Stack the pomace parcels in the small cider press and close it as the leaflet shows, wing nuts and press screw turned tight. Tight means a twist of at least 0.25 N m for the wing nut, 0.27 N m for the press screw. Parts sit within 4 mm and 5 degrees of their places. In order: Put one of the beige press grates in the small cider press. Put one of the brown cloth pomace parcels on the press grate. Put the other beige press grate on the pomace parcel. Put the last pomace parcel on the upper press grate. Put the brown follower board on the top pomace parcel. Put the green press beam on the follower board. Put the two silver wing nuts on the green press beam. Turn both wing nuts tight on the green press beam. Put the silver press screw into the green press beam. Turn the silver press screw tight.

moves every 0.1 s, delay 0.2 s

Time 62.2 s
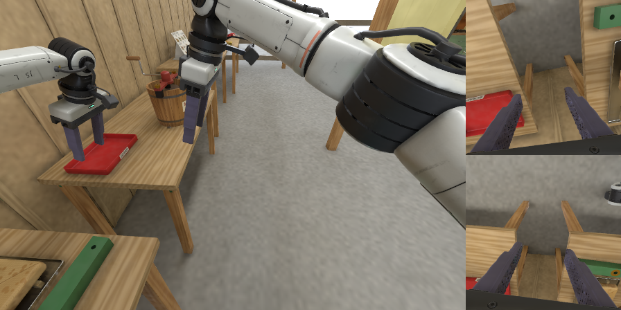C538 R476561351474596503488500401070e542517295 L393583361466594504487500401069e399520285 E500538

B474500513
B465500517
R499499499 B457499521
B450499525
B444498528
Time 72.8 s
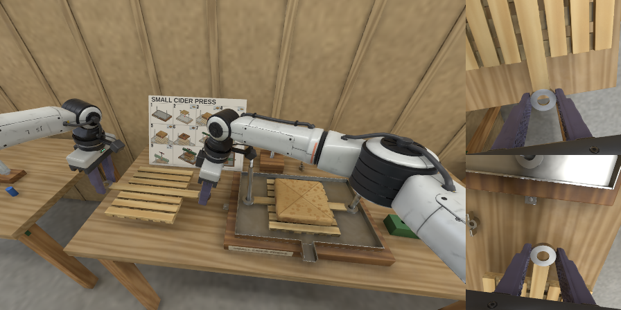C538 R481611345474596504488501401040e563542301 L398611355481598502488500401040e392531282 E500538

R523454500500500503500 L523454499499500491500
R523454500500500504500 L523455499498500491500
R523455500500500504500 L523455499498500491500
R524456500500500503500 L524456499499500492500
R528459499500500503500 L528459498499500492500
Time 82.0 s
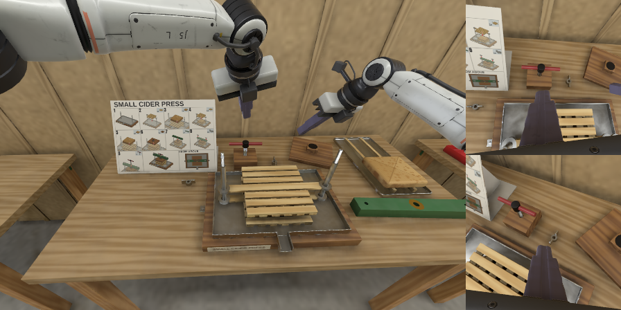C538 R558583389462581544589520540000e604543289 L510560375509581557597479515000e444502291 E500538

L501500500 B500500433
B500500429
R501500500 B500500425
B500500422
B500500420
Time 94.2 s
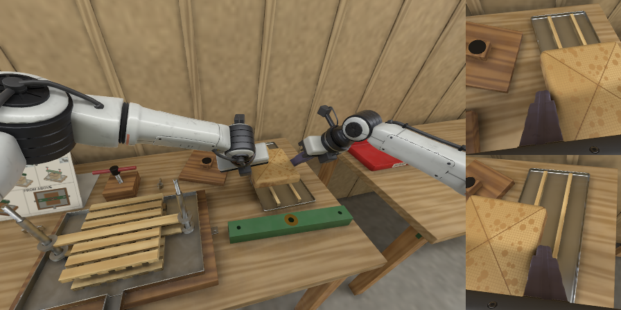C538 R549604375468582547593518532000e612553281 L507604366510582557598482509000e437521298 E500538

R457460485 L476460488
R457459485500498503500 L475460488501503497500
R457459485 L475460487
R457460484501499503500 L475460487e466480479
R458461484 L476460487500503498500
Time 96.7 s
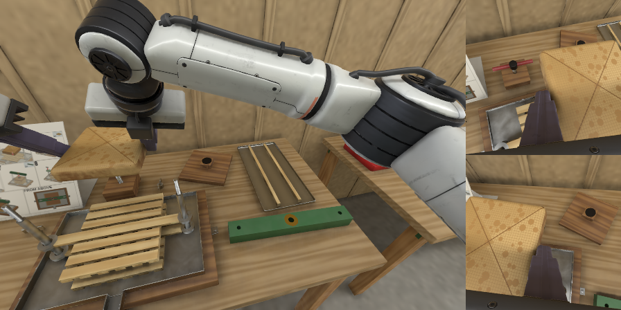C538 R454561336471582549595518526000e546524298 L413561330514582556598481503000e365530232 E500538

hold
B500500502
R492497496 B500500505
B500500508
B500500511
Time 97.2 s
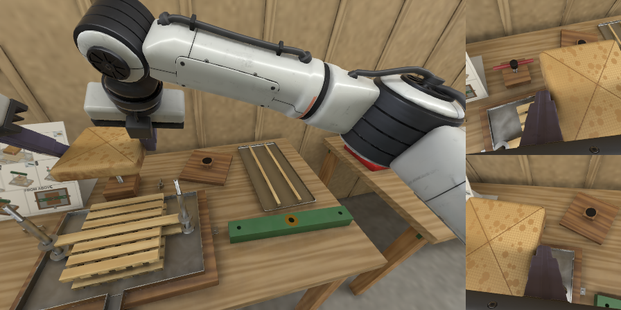C538 R454561336471582549595518526000e546524298 L413561329514582555598481503000e365530232 E500538

B500500513
B500500515
B500500516
B500500516
B500500515
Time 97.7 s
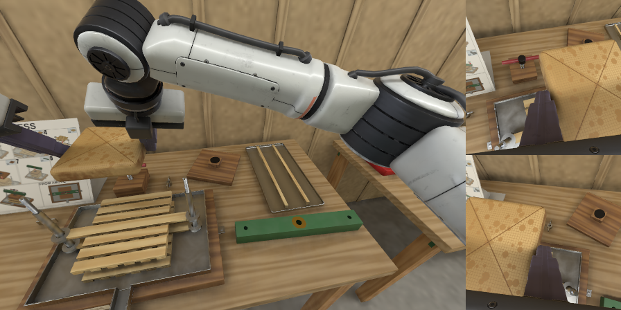C538 R454561336471582549595518526000e546524298 L413561329514582555598481503000e365530232 E500538

L508497500 B500500513
B500500510
B500500508
hold
hold
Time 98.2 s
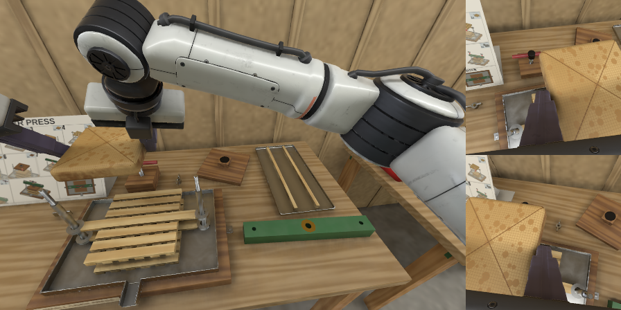C538 R454561336471582549595518526000e546524298 L413561329514582555598481503000e365530232 E500538

hold
R493503494 L508504499
R494512492 L509512497
R495524491 L511524494
R496533489 L512533492
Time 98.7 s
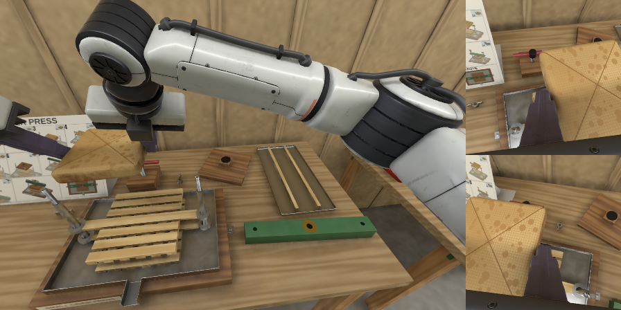C538 R455564336471582549595518526000e547526298 L413564329514582555598481503000e365532231 E500538

R497539487 L512539491
R497541487 L513541491
R497541487e508522502 L513542491e499508494
R497541487e507521501 L513541490e500510491
R497540487e506522500 L513540490
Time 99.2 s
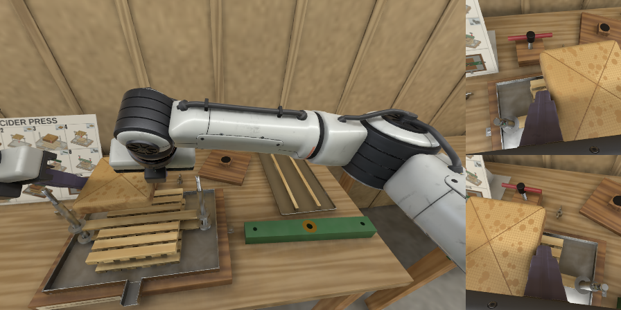C538 R457586331471582549595518526000e551538300 L415587325514582556598481503000e364539226 E500538

R497537487 L513538491
R496527490 L512527493
R495517492 L511517495
R493506494 L510506498
L509500499
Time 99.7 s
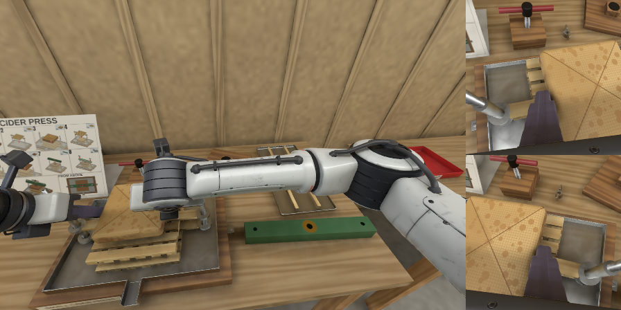C538 R459605328471582549595518526000e554548300 L417605321514582556598481503000e364541223 E500538

hold
hold
R493498496499499502500 L509500501500504497500
R494500495498500501500 L510503501499505496500
R494503494498500501500 L510505501499504495500
R493505495 L510506501
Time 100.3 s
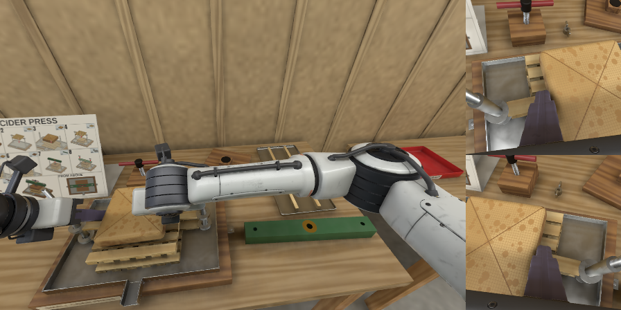C538 R460606327473583548595517524000e553548300 L418606321515583554598481502000e364541224 E500538

R493505496500499502500 L509506500
R493504497 L509504500
R494501497 L506501500
R497498497 L503500499500502498500
R500497498 L499500499
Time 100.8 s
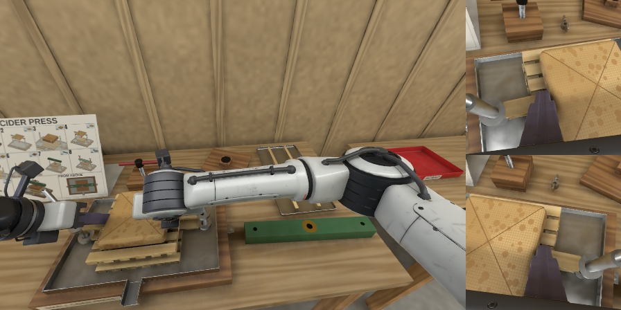C538 R460610327475584548596516522000e552550299 L418610321518583553598479500000e364541225 E500538

R503496499 L496499499
R506495500 L494497499
R508496501e509496501 L492497498
R506499501e507496501
hold
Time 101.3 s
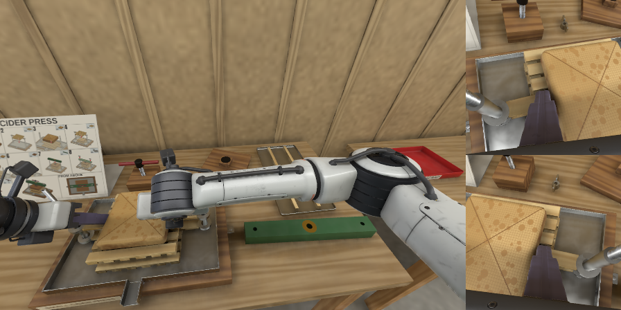C538 R462608326472583547595518524000e556550300 L416610321520582553597477499000e364542221 E500538

L500500500
hold
hold
hold
R500491500 L500492500
R500481500 L500483501500501500500
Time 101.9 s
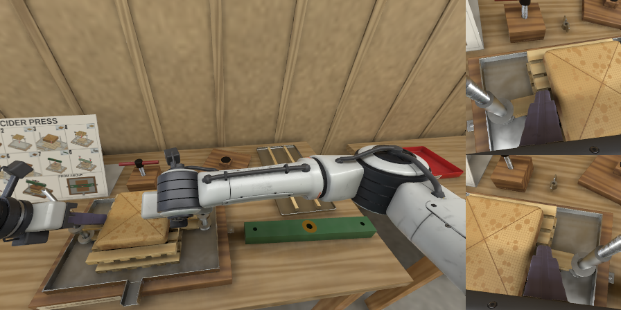C538 R463608327472583547595518524000e557549300 L415609321520582553597477499000e364542221 E500538

R501468500499502500500 L501474503501504503500
R501458500498504500500 L503470507502509508500
R501451500496509501500e490473501 L506477514504516514500
R501448500494514501500e487470499 L507488520505521519500
R503447500492516501500e483468497 L508494523506524522500
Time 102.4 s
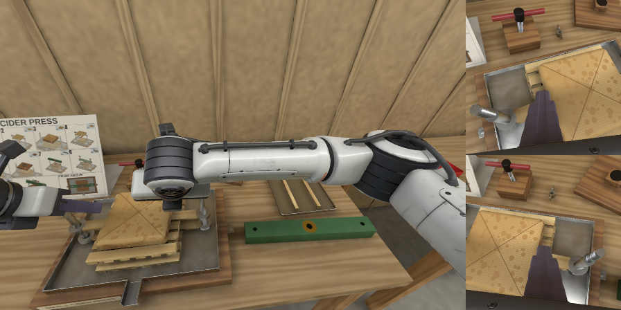C538 R463590327475585547597520517000e555540301 L416597324518583553598489485000e364540225 E500538

R507448499492517501540 L508494523506526523500
R519453499492519502540 L509493522505526522500
R532460499491520502540 L509493522505526522500
R545475500491520501540e526475498 L509494522503527522500
R552488500491519501540e540473497 L509494522501527522540
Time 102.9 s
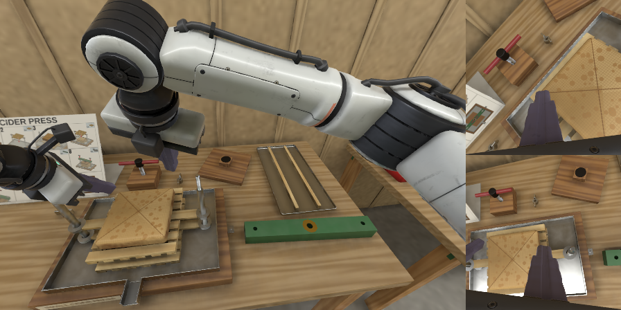C538 R472563326487591539595522480001e552525299 L421593336508583555576530442000e367531242 E500538

R555498500492517501540e546479495 L509493522500526522540
R556506500492517501540e546490494 L509494522499526522540
R553516499492518501523e542502495 L509496521499527522540
R547525499491518501500 L509498521498528521540
R538537499491518501500 L509501521497529519535
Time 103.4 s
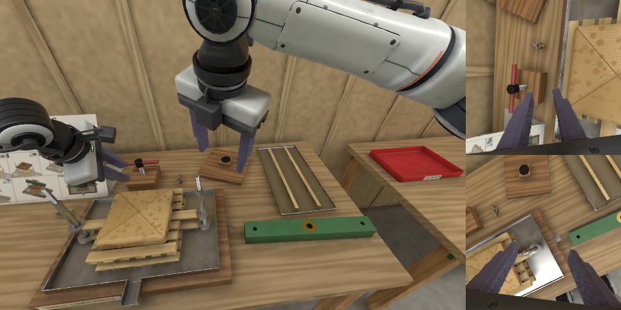C538 R501563326496596528582519446085e575518297 L425590348500586552521550416050e375522259 E500538

R530546499492517501500 L509504521496529518500
R523550498492516501500 L510506521495529518500
R519552498492515501500 L510507521494530518500
R518553499493515501500 L510507521495531516500
R517552499493515501500e513525496 L510507521495531515500e522498521
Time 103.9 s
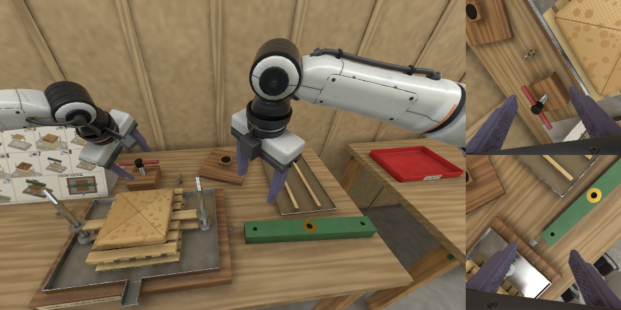C538 R516587325500599513561510421085e588532296 L431593360496590544457538418085e386519273 E500538

R516550498493515501500 L510507521495531514500e523499520
R515547498494514501500 L510507521495532513500
R512537499496511501500 L510507521496533512500
R508523499497507501500 L511506520496533510500
R504511500 L510506518496530509500
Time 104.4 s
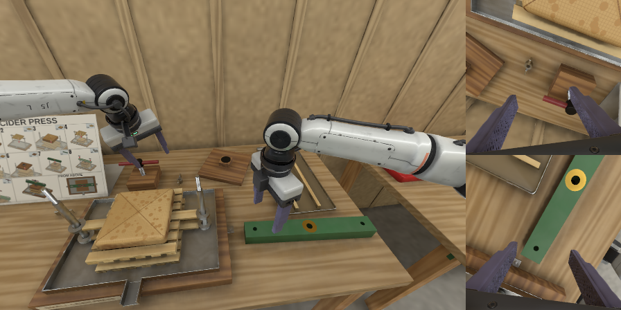C538 R525613325500600501538501408085e593545294 L436597371497593537411515457085e398520284 E500538

L508506517496526508500
L506504512497519506500
L503503507499512504500
L501501504500506502500
hold
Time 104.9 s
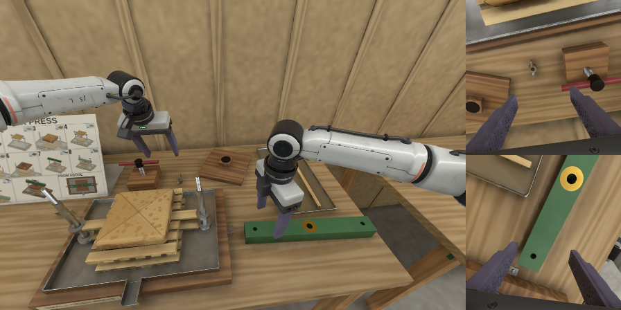C538 R526616325500600500536500407085e594547293 L440599379500595531400501496085e407525291 E500538

hold
hold
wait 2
B502500496
B506500483
B512500466
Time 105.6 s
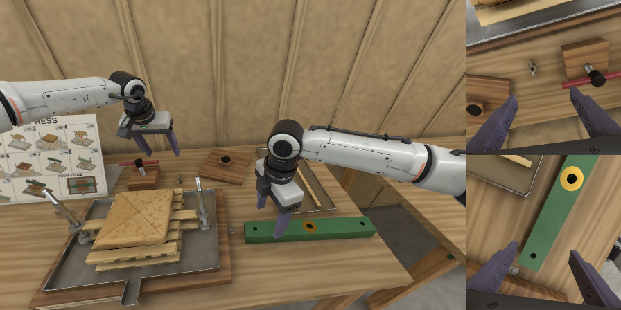C538 R526616325500600500536500407085e594547294 L440599379500595531400501498085e408525291 E500538

R502501500500501500500 L503500501 B517499450
B520499440
B521499437
L500500500 B520499441
B517499451
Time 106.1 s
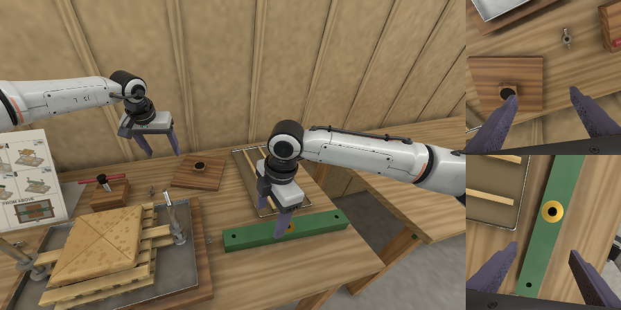C538 R526616325500600500535500406085e595547293 L440599379500595531400501498085e408525291 E500538

B512499466
B505500484
R498499500 L497499498
hold
L499500500
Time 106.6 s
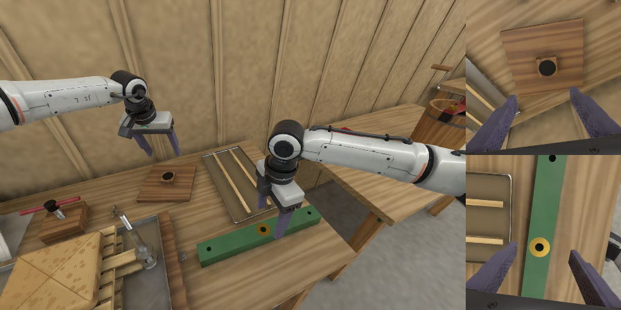C538 R526616325500600500535500406085e594547293 L440599379500595531400500498085e408525291 E500538

hold
hold
hold
R498507500 L500506500
R496515500 L499513500
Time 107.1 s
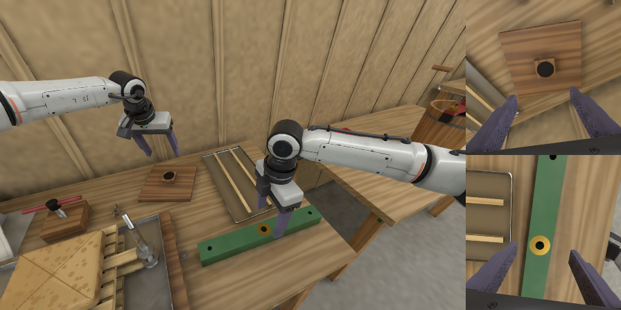C538 R526616325500600500535500406085e594547294 L440599379500595531400501498085e408525291 E500538

R495518500 L498524500
R496516500 L497533500
R498510500 L497538500
L497536500
L498527500
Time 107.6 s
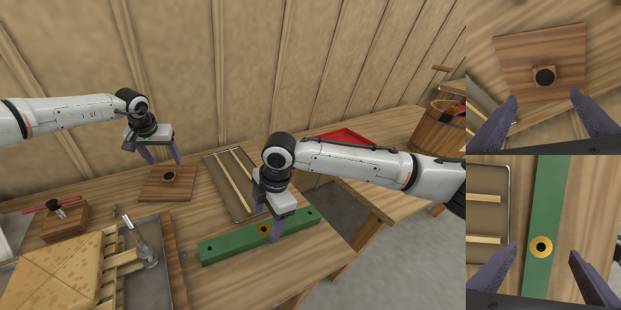C538 R524623325500600500535500406085e592551294 L439613379500595531400501498085e408532292 E500538

L499517500
L499507500
hold
hold
hold
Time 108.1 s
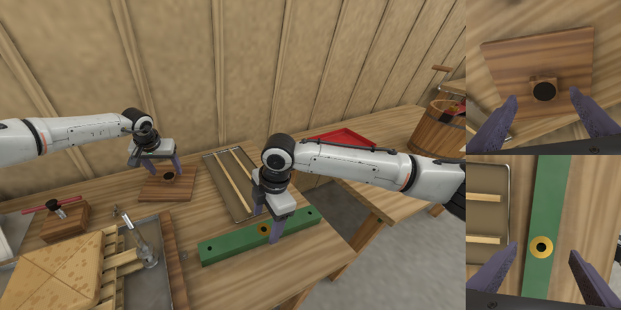C538 R524623325500600500535500406085e592551294 L438622379500595531400501498085e408536293 E500538

R500506501 L500504504500501500500
R500514502 L499509507
R500521503 L499516506500501501500
R500524502 L500520504
R500521501 L500519502
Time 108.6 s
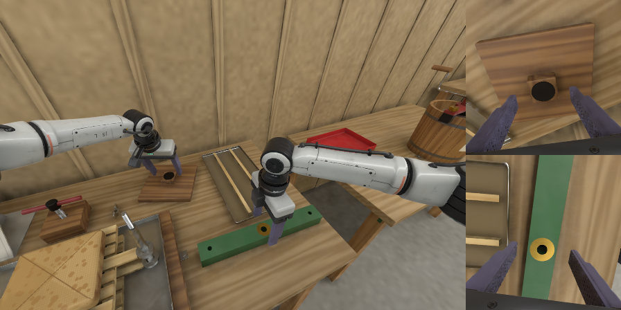C538 R524628325500600500535500406085e591553294 L438625381500595531400500499085e411539294 E500538

R500516501 L500514500
R500509500 L500507500
hold
R500500500
R500500500500500500460 L500500500500500500460
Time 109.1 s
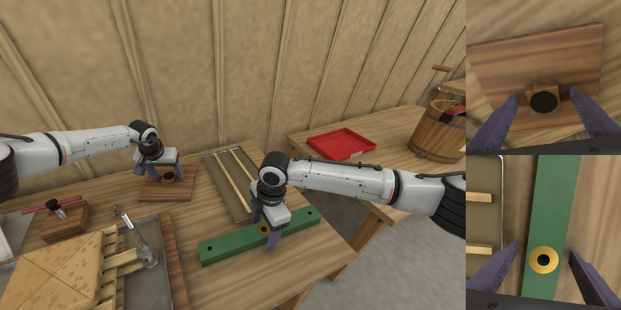C538 R524636326500600500535500406085e591557293 L438632381500595531400500499085e413543294 E500538

R500500500500500500460 L500500500500500500460
R500500500500500500460 L500500500500500500460
L500500500500500500460
L500500500500500500460
R500500500500500500460 L500500500500501500490
R500500500500500500460 L500500500500501500490
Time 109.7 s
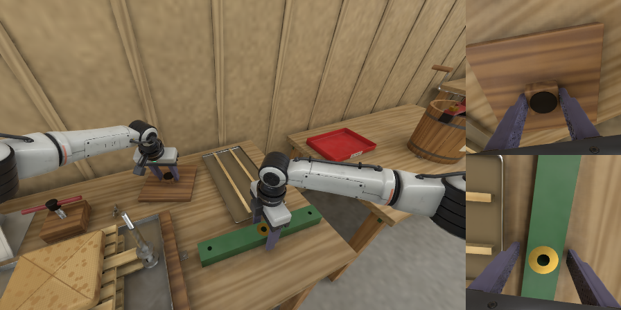C538 R524636326500600500535500406066e591557293 L438632381500595531400500499050e413543294 E500538

R500500500500500500490 L500500500500500500490
R500500500500500500490
R500500500500500500490
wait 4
R500493500 L500492500
R500486500e501490502 L500483499
R499474501 L500469496501499500500
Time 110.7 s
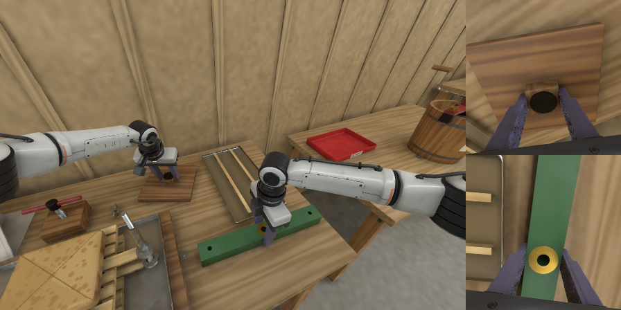C538 R524635325500600500535500406050e591557293 L438631381499595530400500499050e412542294 E500538

R500465500 L500458489501498500500
R500460500 L499453482500496500500
R500460500 L499452476500495499500e479465486
R500468500 L499452474500495499500
R500479499 L499451473500495500500
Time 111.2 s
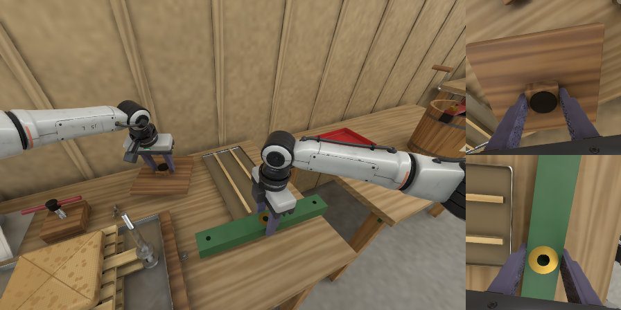C538 R524620326500600500535500406050e592550294 L438614375498595531400499495050e406532291 E500538

R499489499 L500451473500494500500
L500451474500494500500
R500498500 L499451474500494500500
L499451473500494499500
L499451473500495499500
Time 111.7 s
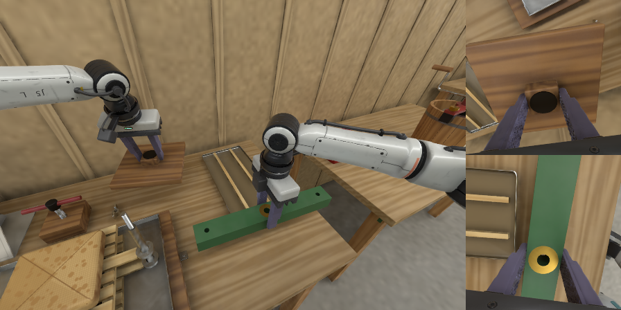C538 R524613326500600500535500406050e592546294 L437586360494595531401499483050e395514280 E500538

L499451473500495500500e494478483
L500452474500494500500e497478484
L500455476500495500500e498481485
L500466482500496500500e499487490
L500477488e500491493
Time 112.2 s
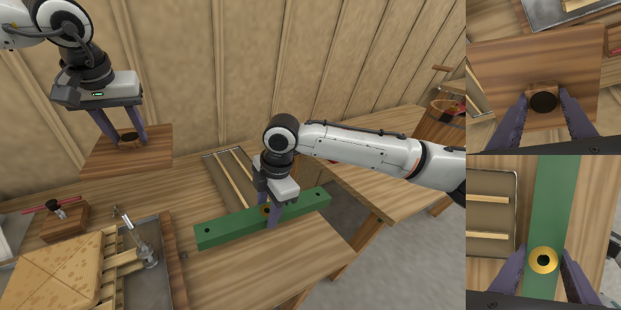C538 R524613326500600500535500406050e592546294 L437561346492595530404500473050e392504270 E500538

L500488494500499500500
hold
hold
L501498499
B499500499
B494500490
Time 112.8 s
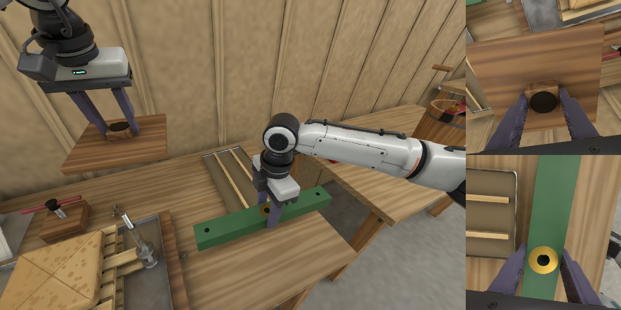C538 R524613326500600500535500406050e592546294 L437556343491595530404500471050e392501269 E500538

B484500474
B474501457
R502497498 L503496497 B466502444
B462502437
R501498499 B461502437
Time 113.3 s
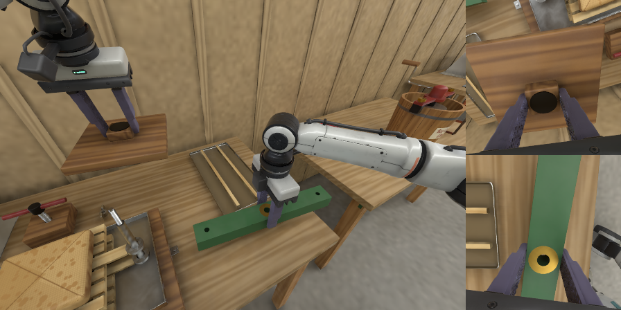C538 R524613326500600500535500406050e590546298 L437556343491595529404500471050e390501268 E500538

L500498500 B465502443
B473501455
L498499500 B483501471
R498499501 B492500491
L498499500 B490500512
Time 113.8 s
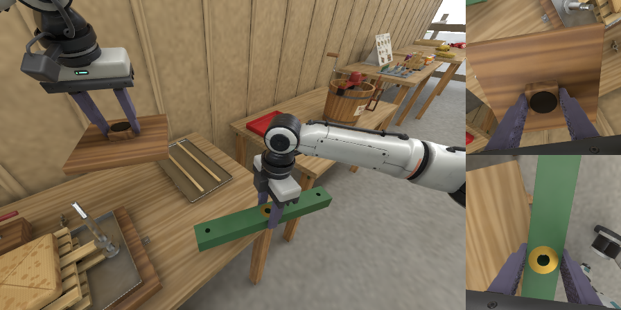C538 R524613326500600500535500406050e592546294 L437555343491595530404500471050e392501269 E500538

L498498499 B477499532
R498496498 L498496496 B463499545
B457498550
L500496497 B461499545
B474499530
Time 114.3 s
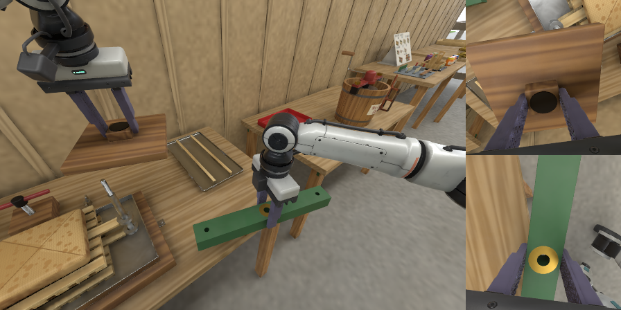C538 R523613326500600500535500406050e594546295 L436556343491595529404500471050e393501273 E500538

B491500514
B500500514
B502500528
B501500546
B500500558
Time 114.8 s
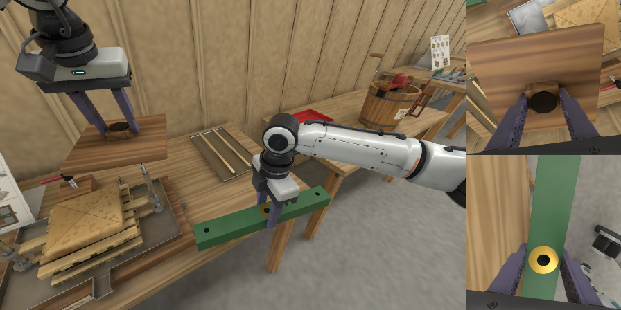C538 R523613326500600500535500406050e592546293 L436556343491595529404500471050e392501269 E500538

L499498499 B500500562
B500500558
B500500549
B500500534
B500500515
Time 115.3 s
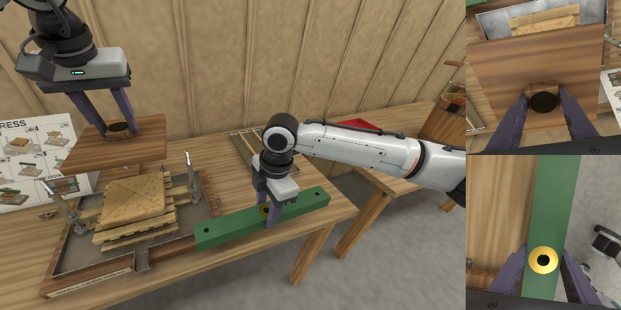C538 R523613326500600500535500406050e592546294 L436556343491595530404500471050e391501268 E500538

R502498499 L503498500
hold
hold
hold
L500505499
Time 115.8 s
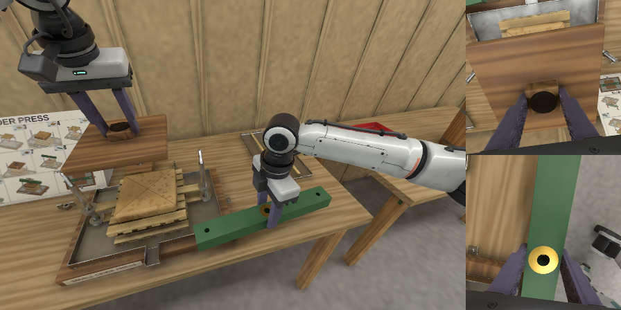C538 R524613326500600500535500406050e592546294 L437556343491595530404500471050e392501269 E500538

L501513499
L501525499
L501535499
L501543499
L501545499e497513505
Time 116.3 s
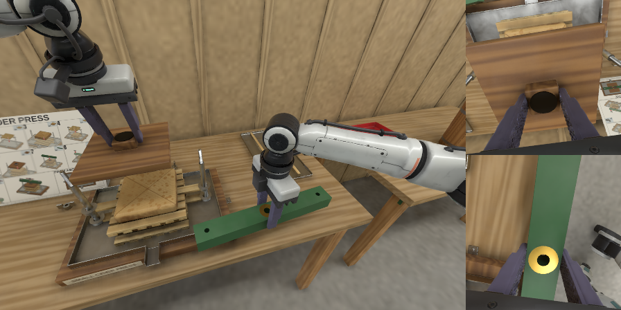C538 R524613326500600500535500406050e592546294 L437564343491595530404500471050e390504269 E500538

L502543499
L502539499500501500500
L501529499
L500517499
L500506498
